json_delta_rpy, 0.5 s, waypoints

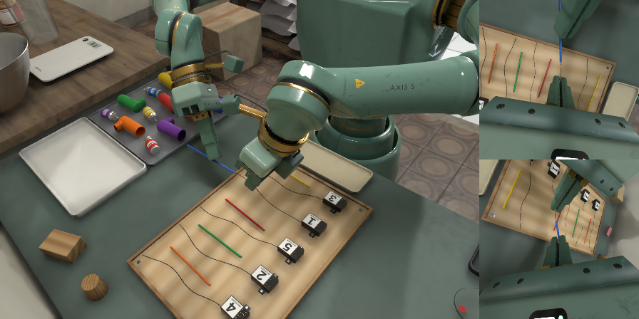R 658 32 96, 28 56 -78, 69 45 57, 3. L 645 114 65, 11 -36 -93, -99 -7 -9, 2. Camera 919 392 506, -47 -53 -70, -69 72 -8

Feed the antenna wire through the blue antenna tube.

{"right": {"position": {"x": -5.0, "y": 15.4, "z": -6.0}, "grip": 0.00}, "left": {"position": {"x": 0.2, "y": -0.7, "z": 0.2}, "rotation": {"roll": -0.9, "pitch": 0.5, "yaw": 2.1}, "grip": 0.05}}
